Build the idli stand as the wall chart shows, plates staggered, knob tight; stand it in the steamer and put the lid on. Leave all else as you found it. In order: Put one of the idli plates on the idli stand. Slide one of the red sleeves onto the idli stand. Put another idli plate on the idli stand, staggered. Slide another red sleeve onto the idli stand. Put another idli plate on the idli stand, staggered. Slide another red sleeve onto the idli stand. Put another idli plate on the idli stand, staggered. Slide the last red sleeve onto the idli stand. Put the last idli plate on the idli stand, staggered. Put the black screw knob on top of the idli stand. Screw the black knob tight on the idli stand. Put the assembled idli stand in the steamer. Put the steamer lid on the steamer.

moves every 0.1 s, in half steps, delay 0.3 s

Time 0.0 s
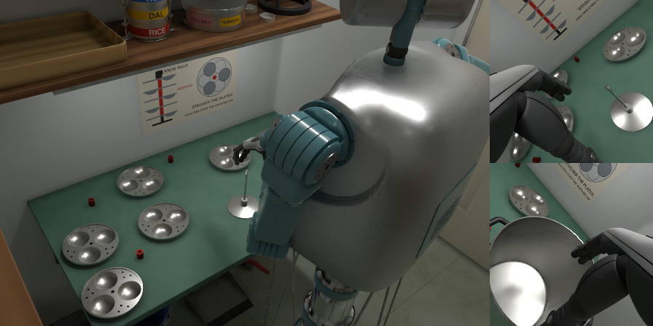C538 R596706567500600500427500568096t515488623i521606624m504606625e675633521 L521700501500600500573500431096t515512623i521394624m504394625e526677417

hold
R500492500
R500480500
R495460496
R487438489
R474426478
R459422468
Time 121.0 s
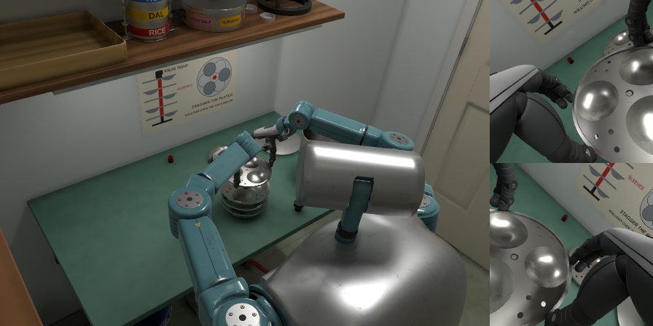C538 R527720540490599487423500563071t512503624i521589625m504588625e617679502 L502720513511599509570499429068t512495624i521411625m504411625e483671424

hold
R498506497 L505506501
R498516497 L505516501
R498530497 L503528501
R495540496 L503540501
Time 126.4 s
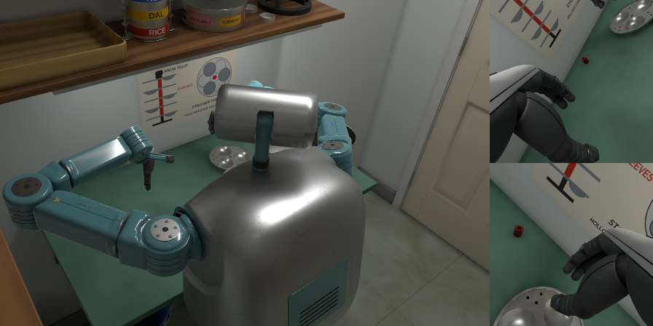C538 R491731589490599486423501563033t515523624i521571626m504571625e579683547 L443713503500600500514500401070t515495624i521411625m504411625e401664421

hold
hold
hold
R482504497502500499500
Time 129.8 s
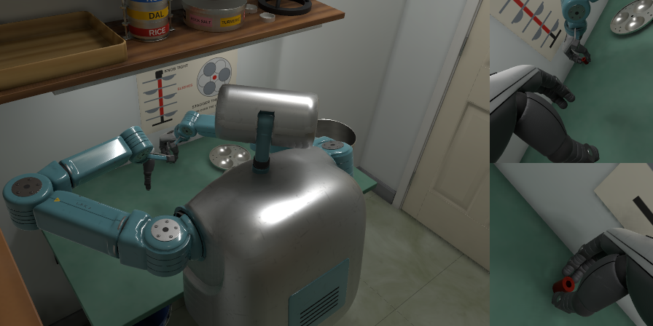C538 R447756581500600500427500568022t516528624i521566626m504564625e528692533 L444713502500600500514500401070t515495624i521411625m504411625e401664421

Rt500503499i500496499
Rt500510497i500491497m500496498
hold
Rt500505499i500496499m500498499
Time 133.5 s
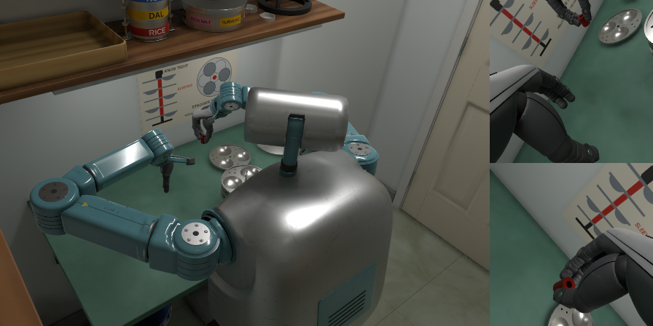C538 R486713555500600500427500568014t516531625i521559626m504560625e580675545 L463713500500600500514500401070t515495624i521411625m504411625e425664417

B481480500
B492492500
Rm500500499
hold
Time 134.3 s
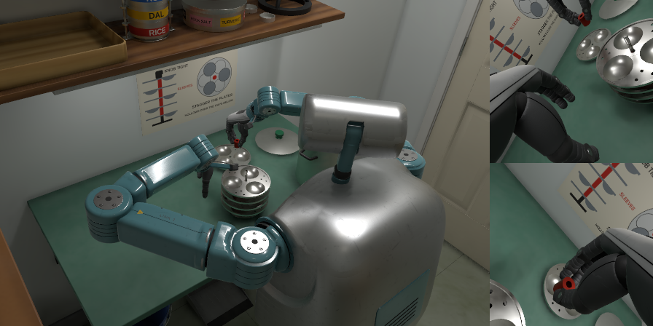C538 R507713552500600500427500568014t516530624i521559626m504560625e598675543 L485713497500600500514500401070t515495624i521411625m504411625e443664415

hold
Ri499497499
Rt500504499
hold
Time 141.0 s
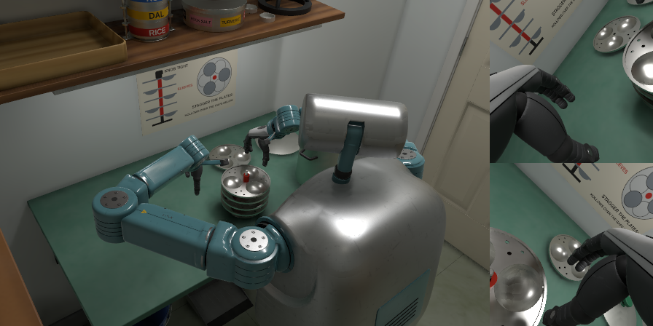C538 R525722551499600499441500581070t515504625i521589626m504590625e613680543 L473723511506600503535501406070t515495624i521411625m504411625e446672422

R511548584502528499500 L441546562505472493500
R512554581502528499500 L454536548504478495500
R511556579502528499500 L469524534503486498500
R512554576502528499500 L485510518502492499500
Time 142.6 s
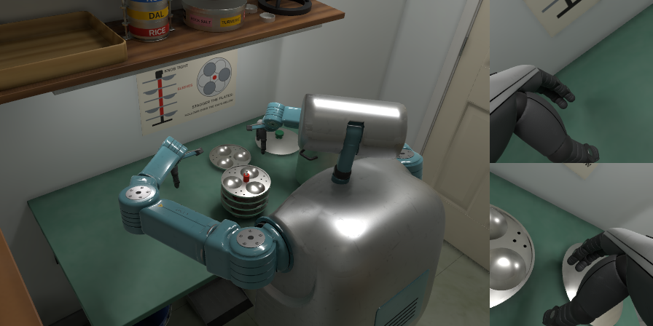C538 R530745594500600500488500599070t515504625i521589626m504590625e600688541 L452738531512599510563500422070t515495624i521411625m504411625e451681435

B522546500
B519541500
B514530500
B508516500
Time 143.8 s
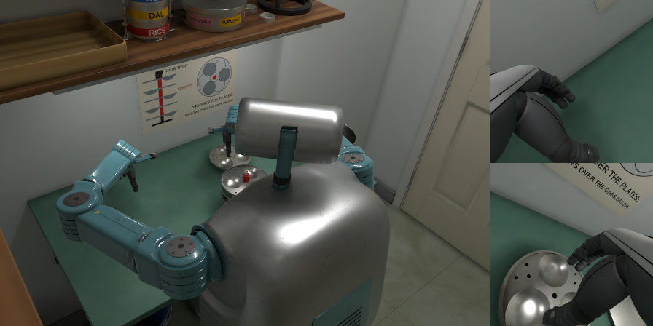C538 R500745587500600500488500599070t515504625i521589626m504590625e570688534 L422738525512599510563500422070t515495624i521411625m504411625e421681429

hold
R496514500
R492528502
R489544502
R489548502500498500500
R494542501
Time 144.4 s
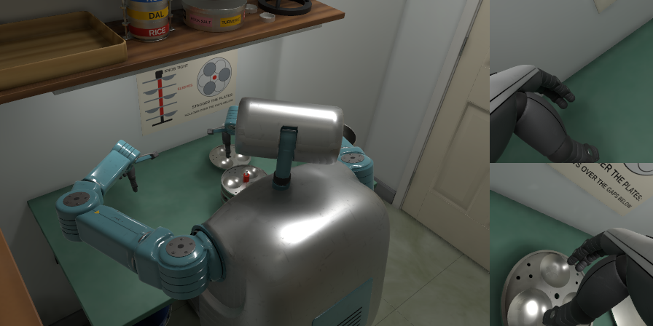C538 R499748588500600500488500599070t515504625i521589626m504590625e569689533 L421738525512599510563500422070t515495624i521411625m504411625e421681429

R497530499
R494518494
R484510488
R467508475
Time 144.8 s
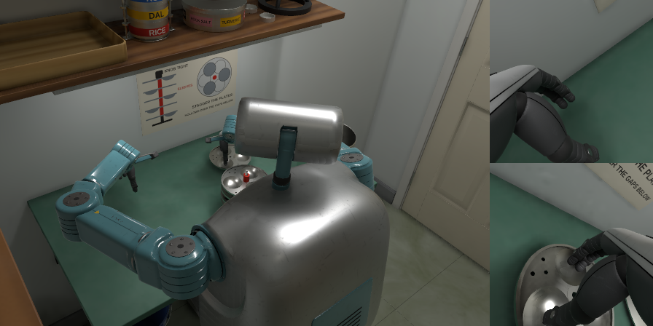C538 R497756588500600500487500599070t515504625i521589626m504590625e565693532 L421738525512599510563500422070t515495624i521411625m504411625e421681429

R453508462t501504500i501498500m500498500
R445508456t502511500i500493500m500496500
R444508454t502516500i500489500m500493500e455500487
R442506455t501510500i501492500m500496500
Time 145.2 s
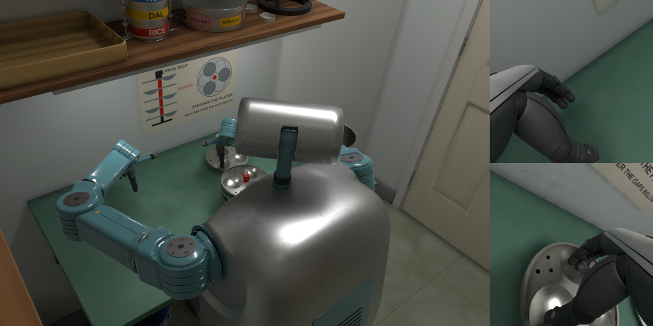C538 R491757583500600500488500599069t514505625i520589626m504590625e561694530 L422738525512599510563500422070t515495624i521411625m504411625e421681429

R442508455t501501500i501497500m500499500
R441508453t501495500i501502500m500502500
R443508452t501492500i501503500
R443508452t501492500i501503500m500502500
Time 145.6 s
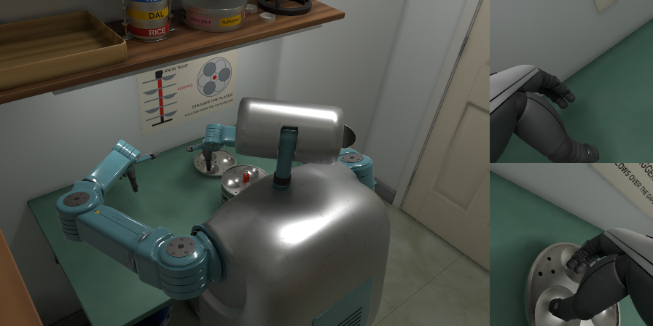C538 R479757575500600501488499599051t515518625i520582625m504585625e551694527 L422738525512599510563500422070t515495624i521411625m504411625e421681429

R444508454i501502500
R441506453t501494500i501502500m500501500
R441506453
R447506457t502495500
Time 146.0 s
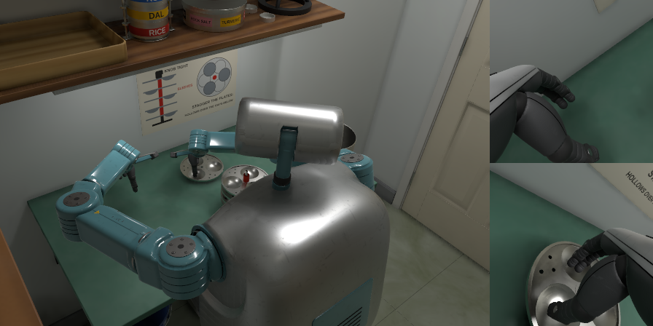C538 R468757566500600501488499599059t514512624i520586625m504588625e540695521 L422738525512599510563500422070t515495624i521411625m504411625e421681429

R456502463t502495500i501501500
R473488477
R487470489m500501500
R497460499t500497500e504476514
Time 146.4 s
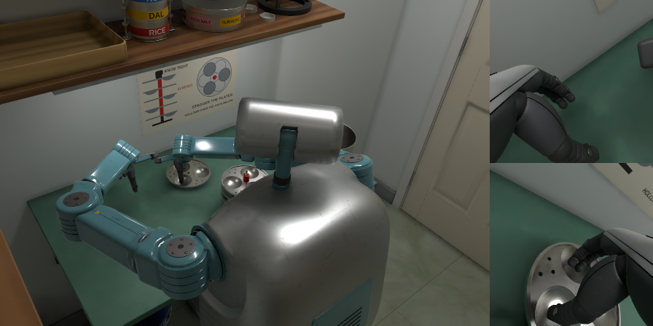C538 R457757558500600500488500599063t514510624i520588625m504588625e530694513 L422738525512599510563500422070t515495624i521411625m504411625e421681429

R500466500i500501500
R500480500t500498500
hold
hold
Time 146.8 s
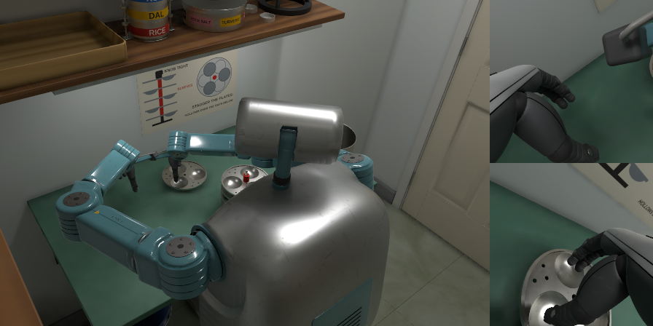C538 R455750556500600500487500599068t515505624i521588625m504589625e530691515 L421738525512599510563500422070t515495624i521411625m504411625e421681429

hold
R507498508501494502500
R517494513499486503500
R530492524496476505500
R540490533495468507500 L504500502
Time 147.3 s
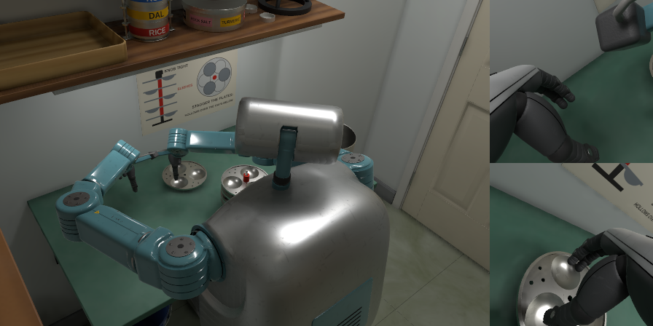C538 R455749556500600500487500599069t515504624i521589625m504589625e531690516 L421738525512599510563500422070t515495624i521411625m504411625e421681429

R544488537496464509500 L513502511
R547486538495464507500 L527504523
R545486539495464507500 L550508543
R545488539495464507500 L568512558
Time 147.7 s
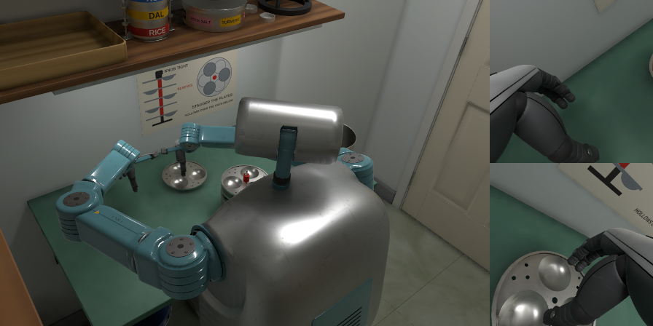C538 R462747562496600497468501595069t515504624i521589625m504589625e547691526 L422738525512599510563500422070t515495624i521411625m504411625e422681430

R545488539495464507500e563490521 L575514565
R543488535495466507500e553488516 L572512565
R532490528497472506500 L557508550
R523492519499482505500 L539506531
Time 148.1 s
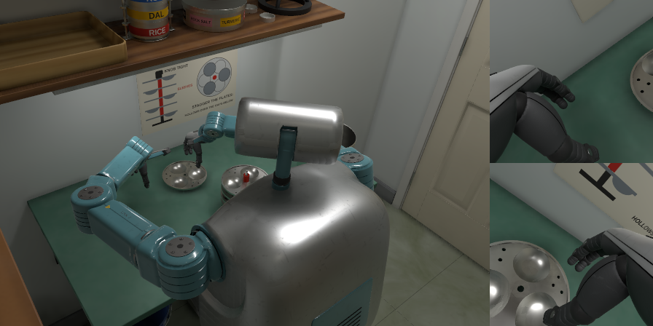C538 R472744570492599492443502582069t515504624i521589625m504589625e561690532 L434740535513599509563499422070t515495624i521411625m504411625e432683441

R510498510499492503500 L518504515
hold
hold
hold
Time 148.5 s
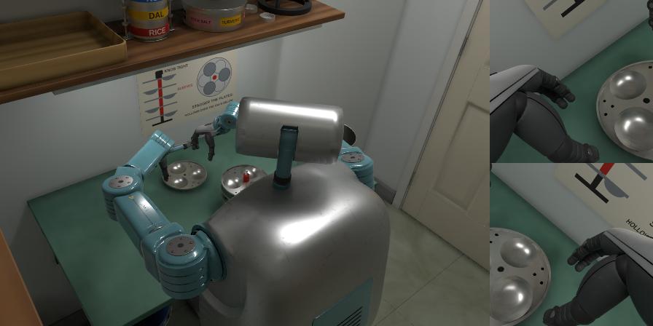C538 R478742575489599489430500571069t515504624i521589625m504589625e567689533 L444742544512599509563499422070t515495624i521411625m504411625e442684449

R500510500 L500510500
R499524498 L501524502
R498540497502498499500 L504540502
R496548498 L502548503
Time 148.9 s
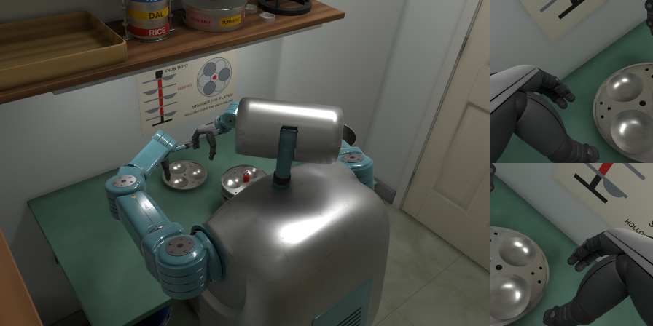C538 R478743575489599489430500571069t515504624i521589625m504589625e567690533 L445743545512599510563500422070t515495624i521411625m504411625e443685449

R496546498500500500500 L505546504
R495538496 L505538504
R494526494 L506526506
R493514492 L507514508
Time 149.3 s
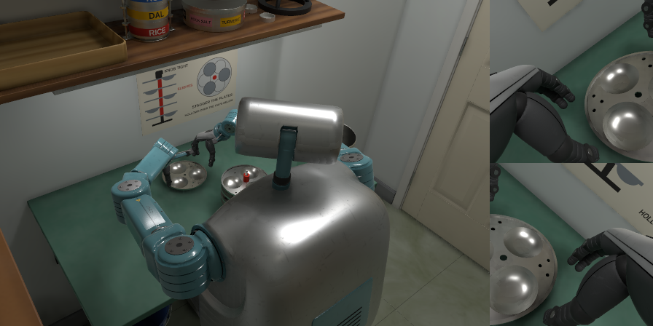C538 R478752575489599489429500570069t515504624i521589625m504589625e565694531 L445752545512599509563500422070t515495624i521411625m504411625e447690450

R491506492 L509506508
R491502492 L511502507
R493500492 L508500507
R494500494 L507500505
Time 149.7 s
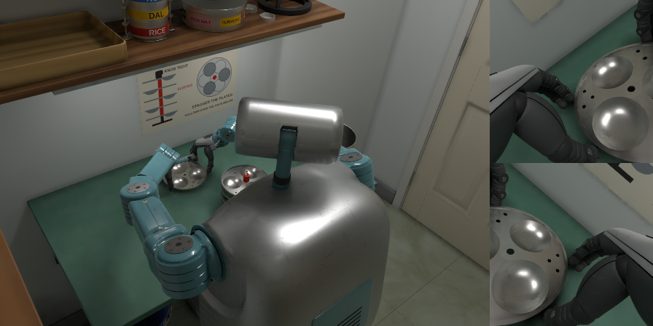C538 R476756573489599489429500570069t515504624i521589625m504589625e563696530 L447756547512599509563500422070t515495624i521411625m504411625e451692452

L505500504i501501500
Lt503500501
Rt503501500 Lt503499501
hold
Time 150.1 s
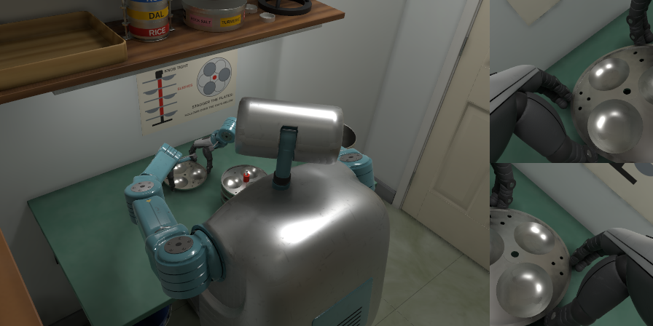C538 R475756573489599489429500571070t513503624i520589625m504589625e563696530 L447756548512599509563500423071t513496624i520410625m504411625e453692453

R495498496t504502500i501500500 Lt504498501i502501501
R495494496i502500501 L505494501
R497486495 L505486501
R499470491t505502501 L510470497t502495500i501504500m500502500e476478495
R504454484 L516454491t502485500i500511500m500505500
R514436471i501498500e538468517 L525436479t503473498i500518499m500509499
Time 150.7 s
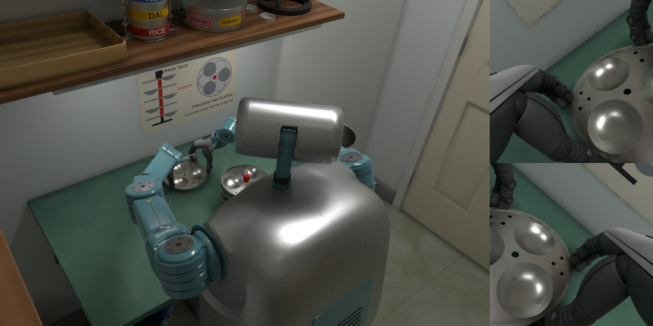C538 R476756573489599489429500571070t513504624i521590625m504589625e563696530 L447755548512599509563500423072t514497625i521410626m504411625e452691452

R524422458 L536422466t504471497i500520499m500509499
R530412448t505502500 L541412455t504480498i500516499m500507499
R531408445t507503500 L545408453t505489498i501512498m500509500
R531406445t508504500 L547406454t505496499m500508500e466448481
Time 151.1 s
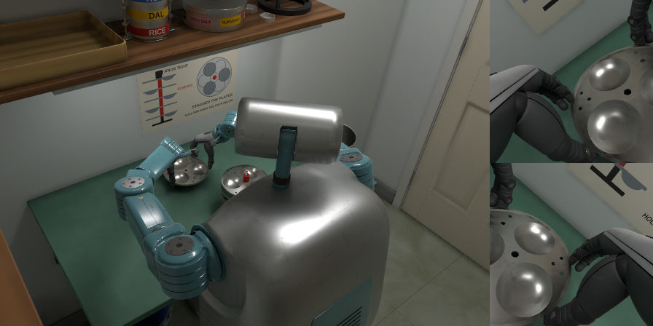C538 R479745569489599490429500571071t513503624i521590626m504589625e572690534 L450745544512599509564500423052t511485625i520418626m504417625e442684449

R533408444t509504501i502499500 L547408454t505499500i501507499m500505500e474446483
R534410446t509505501 L547410454t505501501i501504500m500501501e479450484
R530414448t510506501 L546414455t505502501i501503500m500499501e487454489
R520432459 L537434465t505502501i501502500e493464492
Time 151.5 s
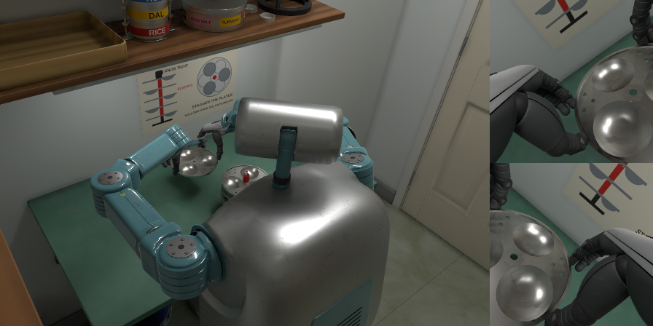C538 R487726559489599490429500571072t512502624i521589626m504589625e583683535 L458726534511599510564500423035t511476623i520425625m504427624e433674444

R513454470t511507500i501499499 L526454478t505502500i501501500m500499500
R503476482 L517476490t505503500
Rt512508500 Lm500499500
Rt512508501i500499500 L510498501502502499500m500499500
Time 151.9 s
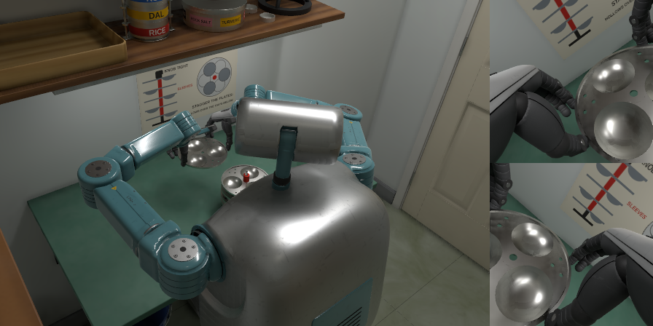C538 R493711550489599490429500570072t512502624i522589626m504589625e588677536 L465711525512599510564500423038t510479624i520425625m504427625e431666441

Rt513508501 Li501501500
R494496494t513508501 Lt505502501i501501500
Ri500499501 L508498502 B499499500
Rt513508501 B494494500
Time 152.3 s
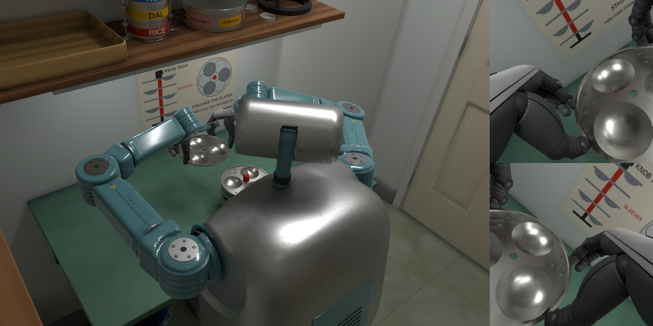C538 R494709549490599489429500570071t513503624i522589625m504589625e589676536 L465709524512599510564500423041t511481623i520424625m504426625e431666441

Rt513508501 B485484500
Rt514509500 B474474500
Ri500498500 B466466500
B461461500
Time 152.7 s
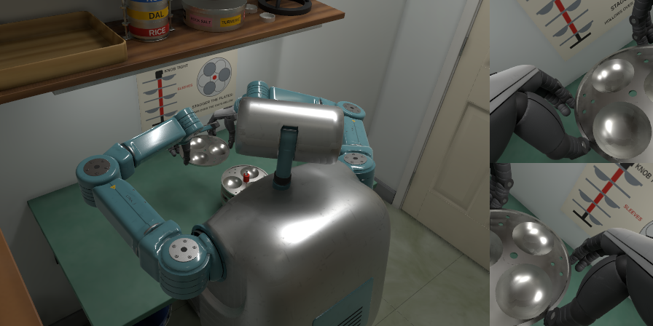C538 R496709549490599489429500570071t514503624i521590625m504589625e593676535 L467709524512599510564500423043t511483624i520423625m504426625e435666441

B461460500
B464464500
Ri500499500 B471470500
B480479500
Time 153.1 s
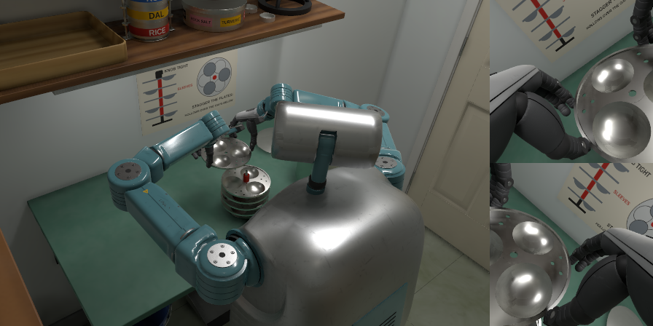C538 R518709546490599489429500570070t515504624i521589625m504589625e616676532 L489709521512599510564500423044t511483624i520423625m504426625e458666438

B490490500
hold
L505500501
hold
